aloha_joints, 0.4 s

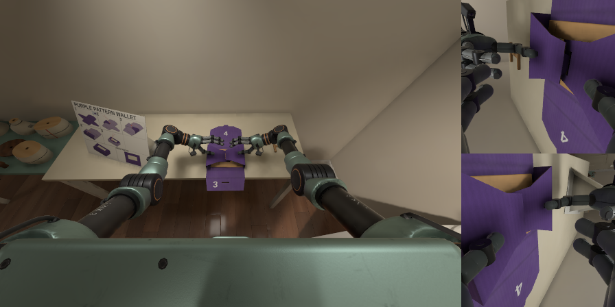R joints 41 0 29 63 -82 -108, 587 -32 97, -1 88 -47, 0 47 88, 73, tips 0 -44 145, 12 45 147, -12 45 147. L joints 36 4 41 66 -85 -103, 584 74 108, 2 -88 -47, -1 47 -88, 96, tips 0 57 145, 12 -56 147, -12 -56 147. Torso joints 797. Base. Head 0 57. Camera 123 0 766, 54 0 -84, 0 -100 0
[0.620, 0.074, 0.707, 1.147, -1.491, -1.804, 0.76, 0.000, 0.057, 0.145, 0.012, -0.056, 0.147, -0.012, -0.056, 0.147, 0.715, 0.002, 0.508, 1.104, -1.425, -1.886, 0.58, 0.000, -0.044, 0.145, 0.012, 0.045, 0.147, -0.012, 0.045, 0.147, 0.797, 0.000, 0.000, 0.000, -0.001, 0.993]

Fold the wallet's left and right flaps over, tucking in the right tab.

[0.621, 0.073, 0.705, 1.147, -1.491, -1.804, 0.76, 0.000, 0.057, 0.145, 0.012, -0.056, 0.147, -0.012, -0.056, 0.147, 0.690, 0.002, 0.568, 1.101, -1.441, -1.855, 0.66, 0.000, -0.055, 0.145, 0.012, 0.045, 0.147, -0.012, 0.045, 0.147, 0.797, 0.000, 0.000, 0.000, -0.002, 0.993]
